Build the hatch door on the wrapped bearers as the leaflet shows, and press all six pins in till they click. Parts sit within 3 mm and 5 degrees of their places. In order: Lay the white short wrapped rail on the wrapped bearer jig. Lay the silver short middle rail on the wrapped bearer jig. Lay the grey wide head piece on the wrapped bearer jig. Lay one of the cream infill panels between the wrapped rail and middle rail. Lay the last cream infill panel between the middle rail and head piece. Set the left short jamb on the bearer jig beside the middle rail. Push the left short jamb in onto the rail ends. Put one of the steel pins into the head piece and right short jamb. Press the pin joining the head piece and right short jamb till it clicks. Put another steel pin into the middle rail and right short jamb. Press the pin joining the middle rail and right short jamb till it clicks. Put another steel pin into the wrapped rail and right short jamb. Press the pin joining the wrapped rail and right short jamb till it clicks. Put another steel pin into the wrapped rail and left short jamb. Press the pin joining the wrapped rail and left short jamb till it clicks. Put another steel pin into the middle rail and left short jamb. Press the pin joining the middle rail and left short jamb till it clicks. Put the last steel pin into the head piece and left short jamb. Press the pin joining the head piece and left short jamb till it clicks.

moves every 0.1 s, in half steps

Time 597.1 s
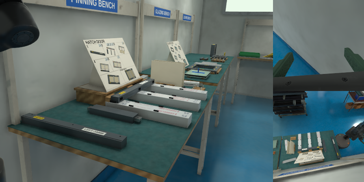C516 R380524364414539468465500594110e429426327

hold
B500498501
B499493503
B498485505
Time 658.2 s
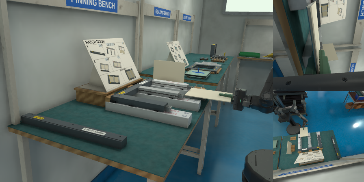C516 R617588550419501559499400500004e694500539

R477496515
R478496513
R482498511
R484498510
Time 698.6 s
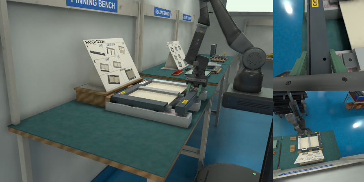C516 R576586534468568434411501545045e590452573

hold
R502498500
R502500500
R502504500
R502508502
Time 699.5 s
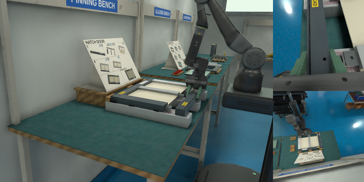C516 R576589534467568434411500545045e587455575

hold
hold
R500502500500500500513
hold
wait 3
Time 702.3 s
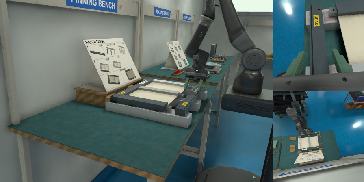C516 R572577526467568434411500545058e596443559

B501548499
B501554499
B500559499
B500562498
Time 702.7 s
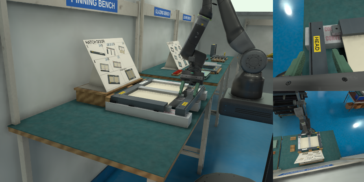C516 R561577506467568435411500545058e586443539

B500566498
B501569498
B501571499
B501572499
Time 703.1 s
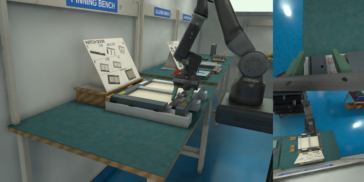C516 R548577480467568435411500546058e572443514

B500572498
B500572498
B500571498
B501569498
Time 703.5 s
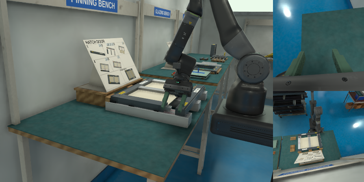C516 R533577453466568435411500546058e558443486

B501566498
B500563499
B500558499
B500553499
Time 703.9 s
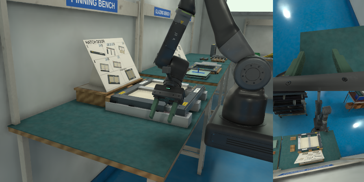C516 R520577429466568435411500547058e545443463

B501548499
B500543499
B500536499
B500529499
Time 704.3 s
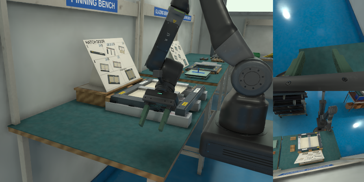C516 R511577413466568435412500547058e536443446

B500522499
B500514500
B500507500
hold
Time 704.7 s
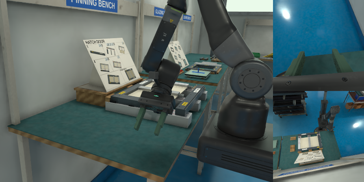C516 R508577407466568435412500547058e533443440

hold
hold
hold
R515498521500508500532
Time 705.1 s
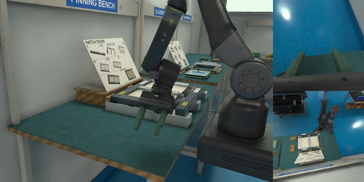C516 R508577407466568435412500547058e533443440

R531494548500518498500
R545492570500526498500
R553492584500530498500
R559492588500532498500
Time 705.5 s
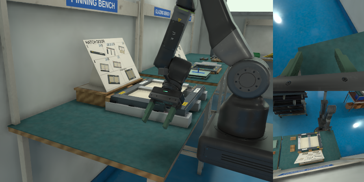C516 R516576421456569442421501562079e541441452

R558492590502532498500
R558494590503534496500
R561494589501534496500
R560496591501534496500
